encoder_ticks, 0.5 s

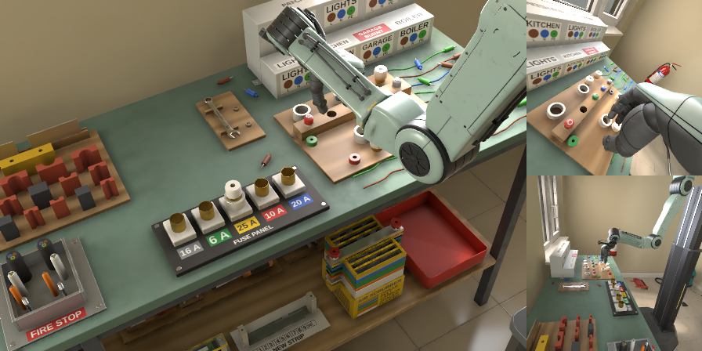R joints -10 13 90 -37 -103 84, 573 -34 148, -1 1 -100, 12 -99 -1, 35, tips 19 29 148, 31 83 150, 8 84 150, -13 48 79. Torso joints 832. Base. Camera -283 536 975, 64 -29 -71, -47 -88 -6
1932,2193,3078,1625,879,3006,35,19,29,148,31,83,150,8,84,150,-13,48,79,832,0,0,2048

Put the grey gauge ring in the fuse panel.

2122,2248,2994,1631,973,2938,35,20,29,148,31,83,150,8,83,150,-13,48,79,832,0,0,2048
